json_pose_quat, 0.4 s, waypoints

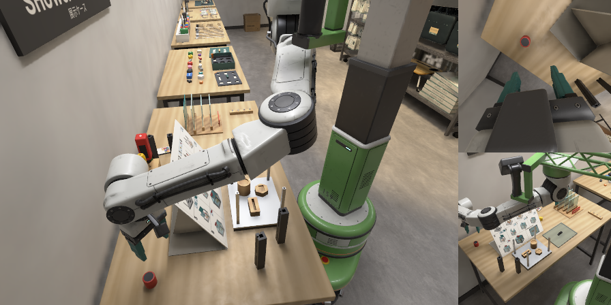R 846 182 199, 0 0 -100, -86 -50 0, 64. Base. Camera 824 625 768, -33 -73 -60, -90 44 -4
{"arm": {"position": [0.846, 0.182, 0.199], "rotation": [0.001, -0.867, 0.499, 0.001], "gripper": 0.064}, "base": [0.000, 0.000, 0.000]}

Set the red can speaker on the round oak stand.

{"base": [0.034, -0.020, 0.000]}
